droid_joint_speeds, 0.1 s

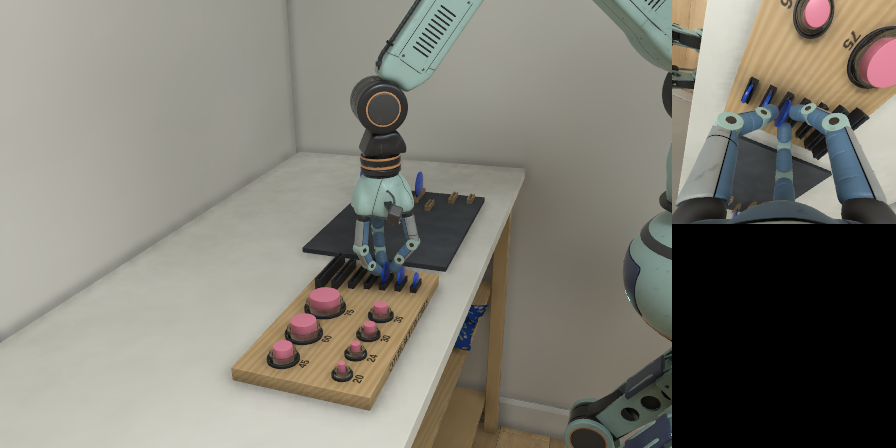R joints -26 31 104 -6 38 30, 417 214 57, -2 0 -100, 100 0 -2, 15, tips 0 -16 147, 13 8 147, -13 8 147. Torso joints 256. Base. Camera 122 1093 504, 36 -85 -38, -93 -38 -4

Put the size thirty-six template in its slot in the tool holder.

[0.00, 0.00, 0.00, 0.00, 0.00, 0.00, 0.88, 0.000, 0.000, 0.000, 0.011, 0.008, 0.000, 0.000, 0.000, 0.000, 0.000, 0.000, 0.000, 0.00]
